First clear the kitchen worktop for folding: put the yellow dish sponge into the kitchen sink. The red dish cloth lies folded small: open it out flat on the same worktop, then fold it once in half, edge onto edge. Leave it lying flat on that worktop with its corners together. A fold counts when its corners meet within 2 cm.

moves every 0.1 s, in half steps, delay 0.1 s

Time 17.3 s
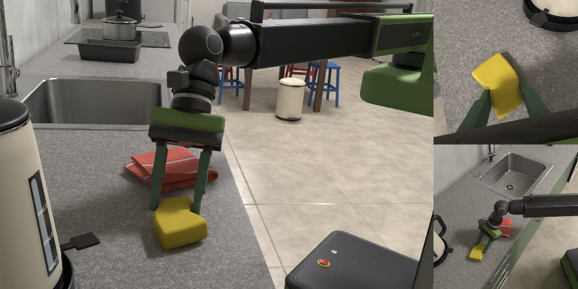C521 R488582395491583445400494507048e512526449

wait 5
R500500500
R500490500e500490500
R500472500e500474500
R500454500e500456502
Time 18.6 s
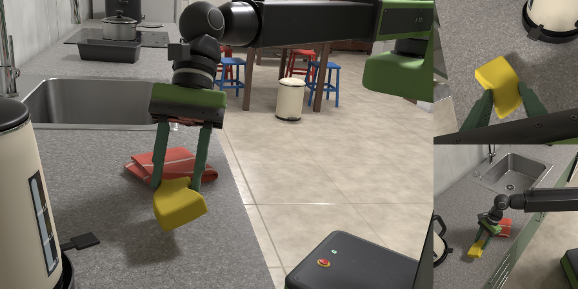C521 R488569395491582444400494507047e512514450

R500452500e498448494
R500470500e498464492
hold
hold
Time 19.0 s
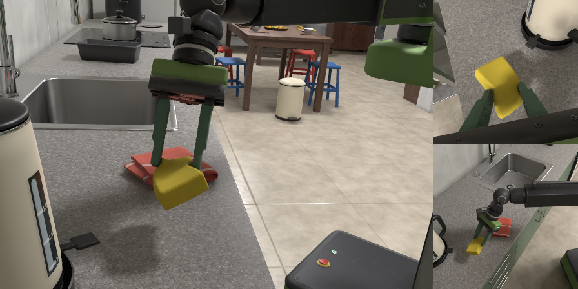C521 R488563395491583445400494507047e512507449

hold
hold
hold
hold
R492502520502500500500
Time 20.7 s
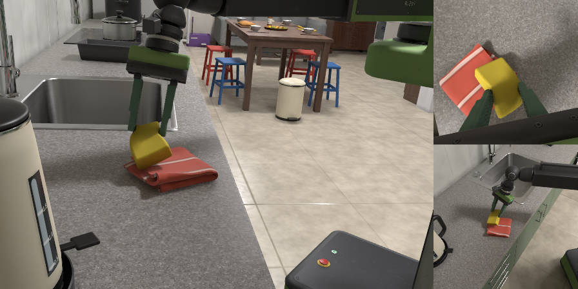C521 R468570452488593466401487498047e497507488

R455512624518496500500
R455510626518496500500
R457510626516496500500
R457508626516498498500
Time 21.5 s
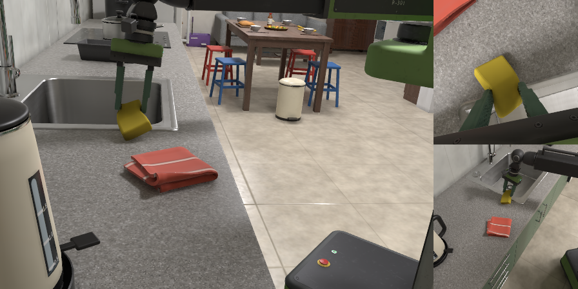C521 R451573501493599485401491490047e481507518

R457504624516498494500
R457504624514498494500
R459504624514498494500
R460504616514498494500
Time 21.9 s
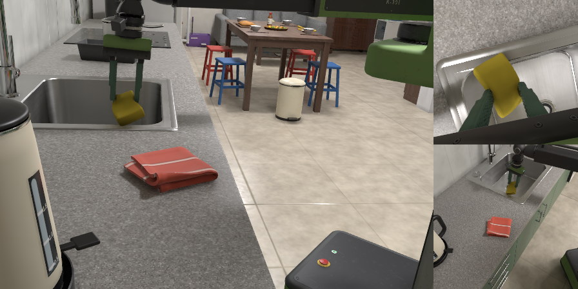C521 R445574521496600493401495489047e471507533

R464502604512498494500
R470500584510498494500
R478500562
R488500536504500498500
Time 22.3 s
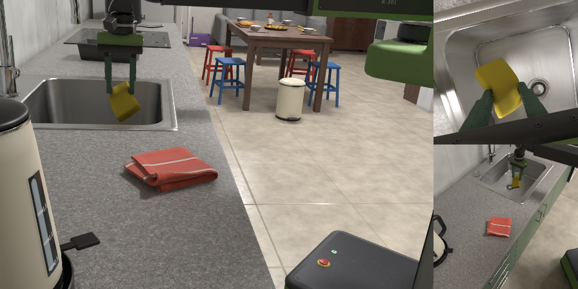C521 R439574537500600498401500487047e464507544

R496500516
hold
hold
hold
R500502500
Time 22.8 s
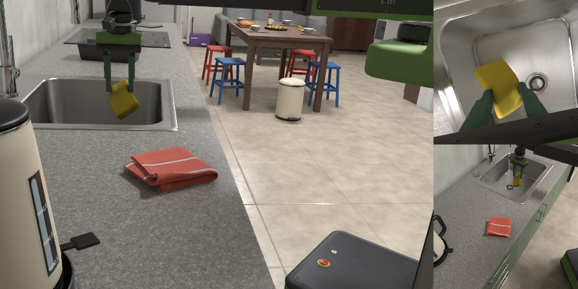C521 R438574539500600499401500487047e463507545

R500510500e498510498
R500522500e498524498
R500538500e498536498
R500550498e498546498
R500562500e498552498
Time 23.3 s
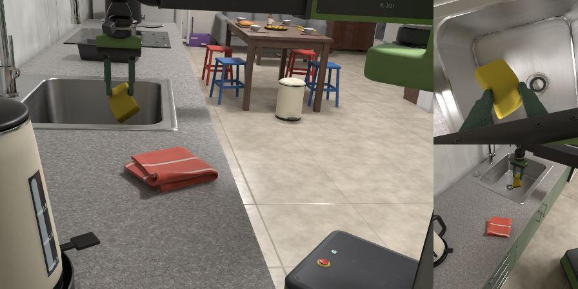C521 R439579539500600499401500488047e463513545

R500566500e498554498
R500566500e498552500
R500566500e498552500
R500566500e498552500
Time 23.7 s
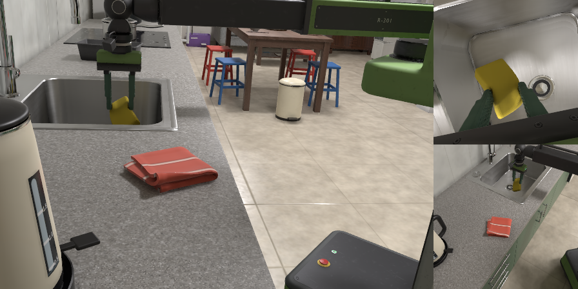C521 R439589539500600499401500488047e463523545

R500564500e498552500
R500566500e498552500
R500564500e498552500
R500566500e498552500
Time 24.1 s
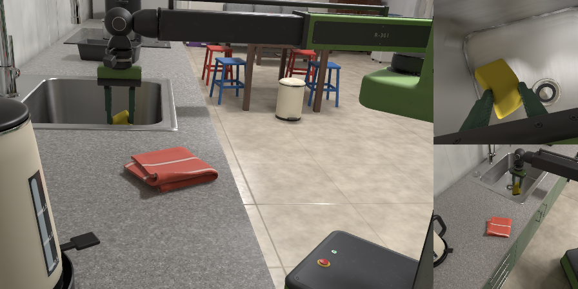C521 R439599539500600499401500488047e463533545

R500566500e498552500
R498566500e498552500
R498564500e498552500
R500564500e498552500
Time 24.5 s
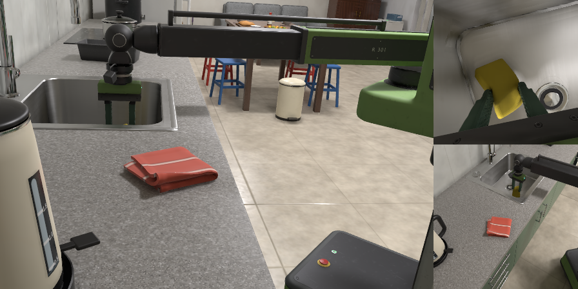C521 R438609539500600499401500488047e463543545

R500558500e500552500
R500548500e500548500
R500532500e498532500
hold
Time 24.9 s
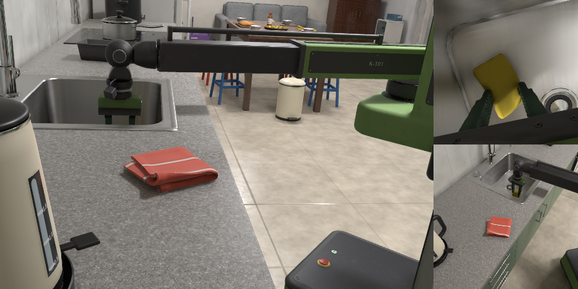C521 R438619539500600499401500488047e463552545

hold
hold
R500500500500500500533
hold
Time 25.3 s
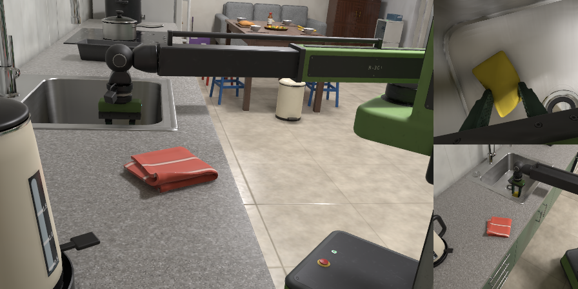C521 R438619539500600499401500488053e463552545

hold
hold
hold
hold
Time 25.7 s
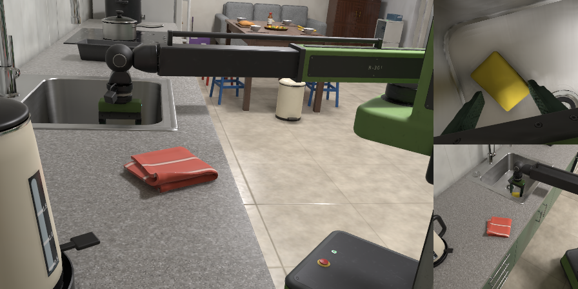C521 R438619539500600499401500487080e463552545

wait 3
R500494500e498494500
R500482500e498482500
R500466500e498468500
R500454502e498456500
R500442502e498450500
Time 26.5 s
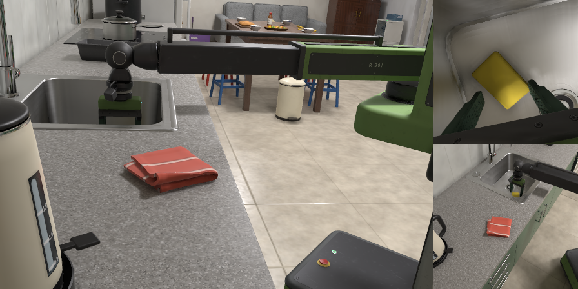C521 R438616539500600499401500487080e463547545

R500432500e498448500
R500434500e498448498
R500434500e498448498
R500436500e498448498
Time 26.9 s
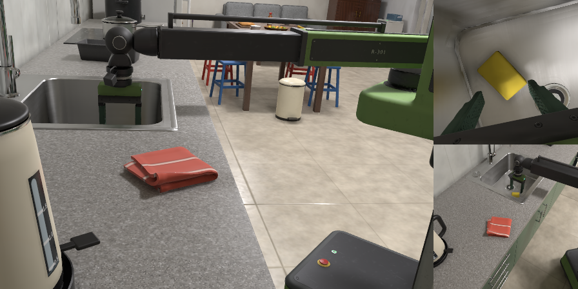C521 R439606539500600499401500487080e463537545

R500434500e498448498
R500434500e498448498
R500432500e498448498
R500434500e498448500
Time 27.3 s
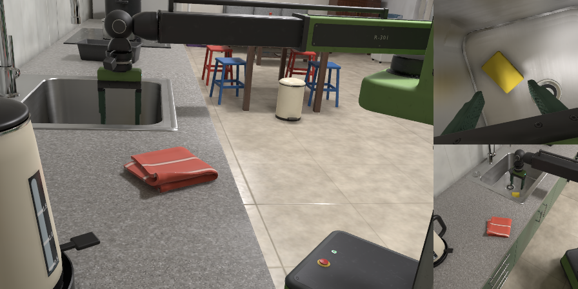C521 R439594539500600499401500487080e463527545

R500434500e498448500
R500434500e498448500
R498434500e498448500
R498436500e498448498
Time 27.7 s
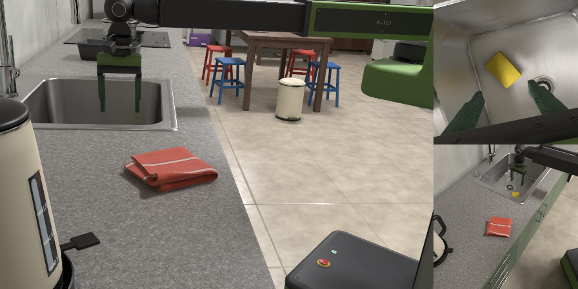C521 R439586539500600499401500487080e463517545

R500436500e498448500
R500442502e500448500
R500452500e500452500
R500466500e498466498
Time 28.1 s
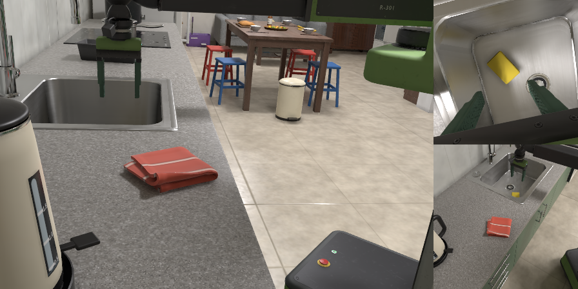C521 R438576539500600499401500487080e463508545

R500484500
hold
hold
R506500482
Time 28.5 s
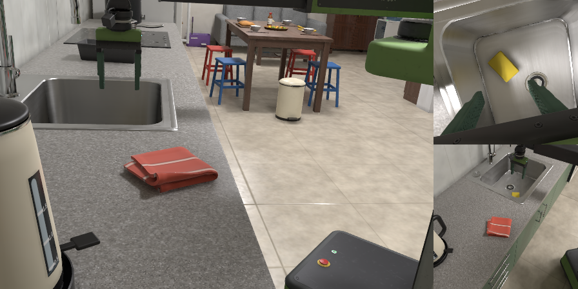C521 R438573539500600499401500487080e463506545

R512500458
R520500430
R526500410500498500500
R530500394500494500500
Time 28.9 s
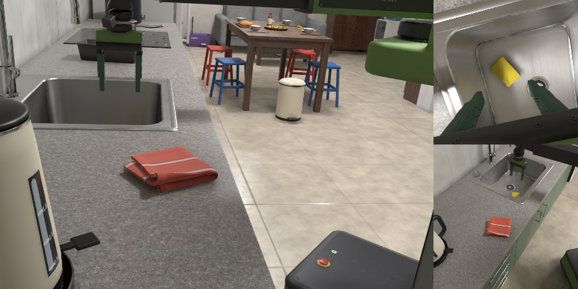C521 R441573531500600499401500487080e466506535

R534500386500484500497
R536500396500464500500
R536500414500446500496
R534500432500434500500
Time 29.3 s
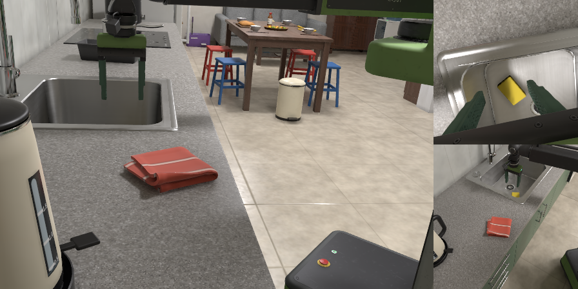C521 R447573511500600500404500473075e471506518

R530500442500428500500
R528500448500426500500
R528500450500428500496
R528500450500428498500
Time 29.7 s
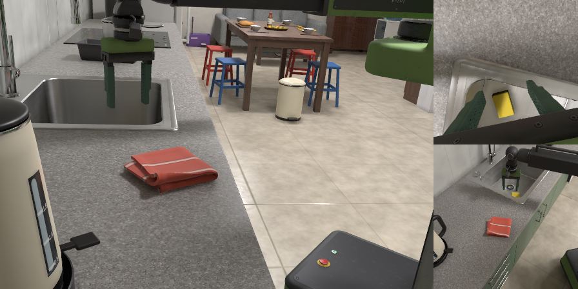C521 R453573499499600500429500429071e476506509

R528500450500428498500
R528500450500428500500
R528500450498428500496
R528500450498428500500
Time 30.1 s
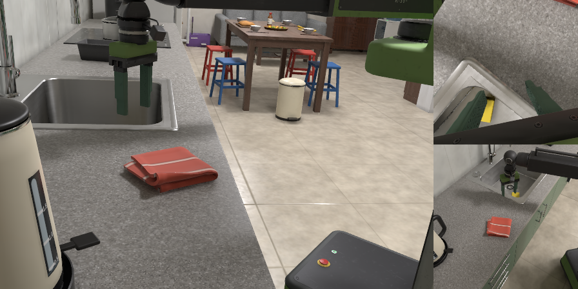C521 R457573491500600500462500407067e481506501

R528500450500428500497
R528500450500428500500
R530500450500426500500
R528500450500426500500
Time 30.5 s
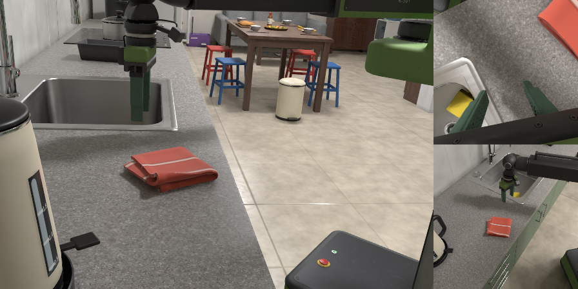C521 R463573482500600500508500400064e485506493

R528500450500428500496
R528500450500428500500
R528500450500428500500
R530500450500428500500
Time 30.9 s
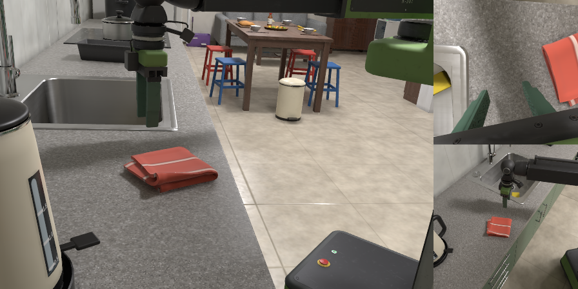C521 R468573471499600500557500418060e490506484

R528500450500428500495
R528500450500428500500
R528500450500428500500
R528500450500428500500
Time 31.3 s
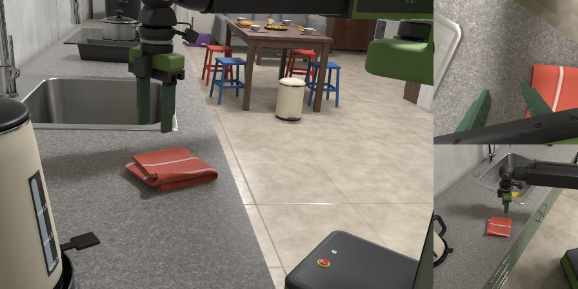C521 R473573463499600500584501446055e495506476

R530500450500426500496
R528500450500426500500
R528500450500428500500
R528500450500428500500
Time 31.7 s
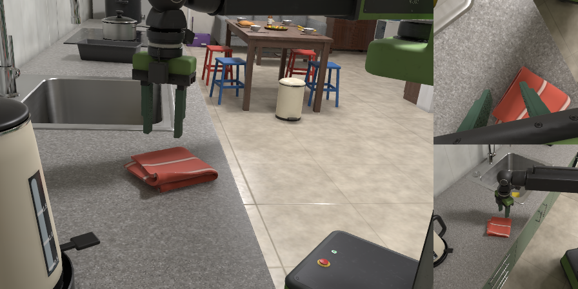C521 R478573454499600500600501490051e499506468

R528500450500428500496
R528500452500432500500
R524500458500440500500
R518500468500452498500
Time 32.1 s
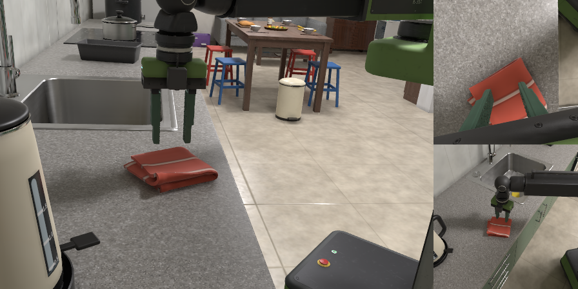C521 R483573445499600500594501534047e503506460

R514500476500464498500
R508500486500480500500
hold
hold
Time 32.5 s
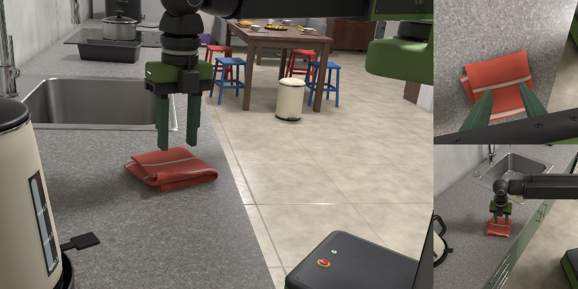C521 R485573441500600500585500553047e505506457

hold
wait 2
R500502500
hold
R500504500
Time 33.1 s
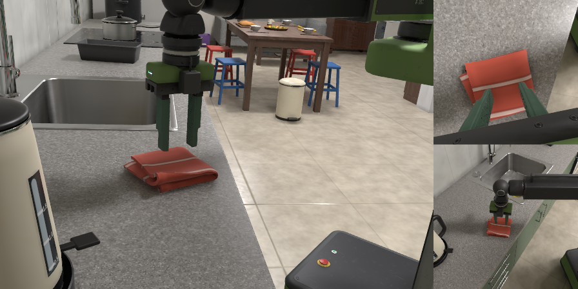C521 R485573441500600500585500553047e505506457

R500504500
R500506500
R500508500
R500508500
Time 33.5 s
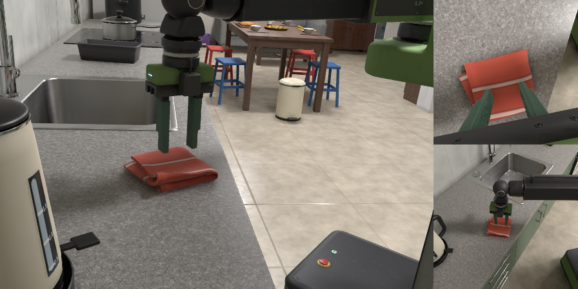C521 R485574441500600500585500553047e505507457

R500510500
R500510500
R498510502
R498510502
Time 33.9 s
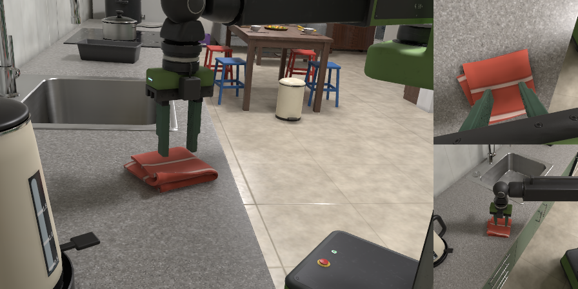C521 R485576441500600500585500553047e505509457

R500510502
R500512500
R500512500
R500512500
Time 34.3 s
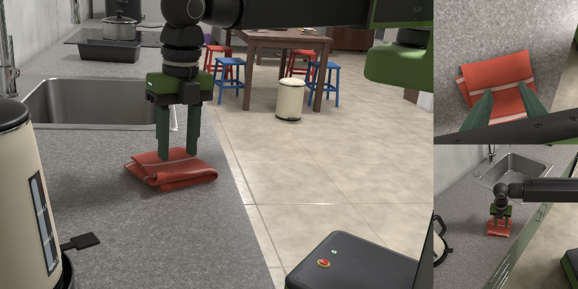C521 R485578441500600500585500553047e505511457

R500512500
R500512500
R500512500
R500512500
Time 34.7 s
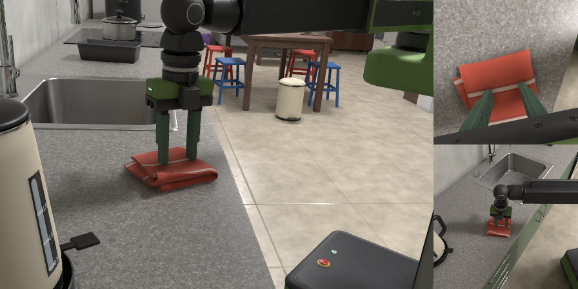C521 R485580441500600500585500553047e505513457

R500512500500498500497
R500510500
R500510500
R500500500e500500500
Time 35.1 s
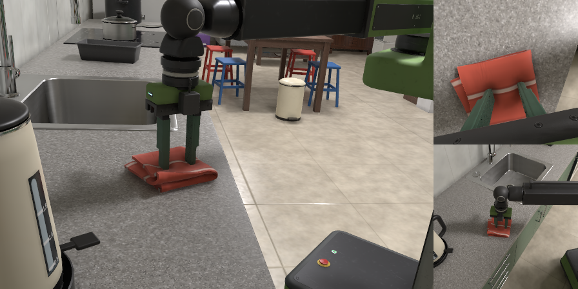C521 R485582441500600500585500553044e505515457

hold
hold
hold
R500500500500500500503
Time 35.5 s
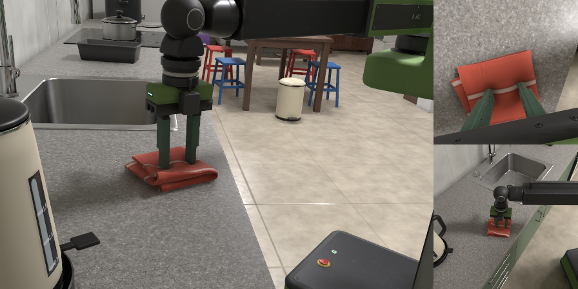C521 R485582441500600500585500553044e505515457

hold
hold
R498500504500506500497
R498500508500512500500
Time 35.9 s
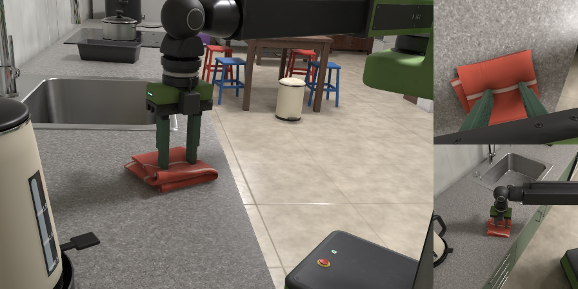C521 R485582441500600500585500553044e505515457

R498500514500522500500
R500500520500528500500
R500498524500532500500
R498498526500536500500
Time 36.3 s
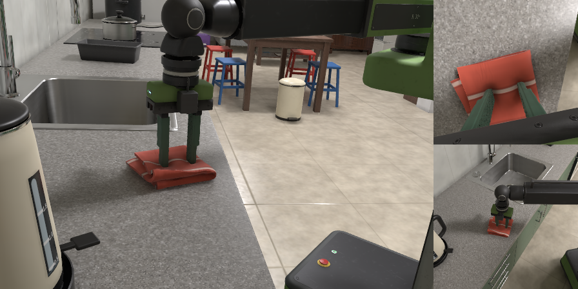C521 R485582444499600500592501539044e505515460

R498500526500536500503
R498500526500538500500
R498500526500536500500
R498500526500536500500
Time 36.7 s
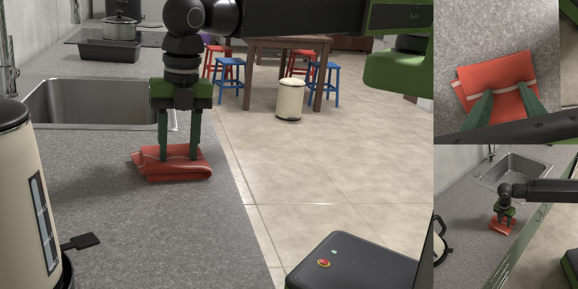C521 R485582448499600500599501517047e505515464

R498500526500536500500
R498500526500538500500
R498500526502538500500
R500500526502538498500
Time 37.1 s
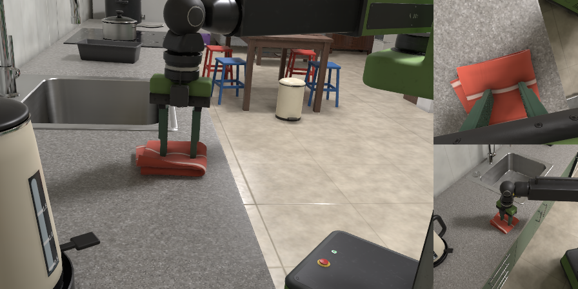C521 R485582453499600500600501493047e505515468

R500500524500536498500
R498500524500536500500
R498500524500536500500
R498500526500536500500
